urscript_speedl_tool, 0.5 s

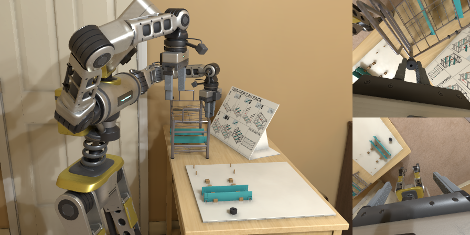R 2 266 1076, 0 100 0, -31 0 -95, 110. L 164 516 1650, 0 100 0, 69 0 73, 24. Base. Camera 742, 0 31 95, 100 -1 0

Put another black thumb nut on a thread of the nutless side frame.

speedl(in_tool([0.000, 0.000, 0.000, 0.00, 0.00, 0.00]), a=5) # right
rq_move(0) # right
speedl(in_tool([0.004, -0.001, 0.000, 0.00, 0.00, 0.00]), a=5) # left
rq_move(222) # left
set_base([0.000, 0.000, 0.000])
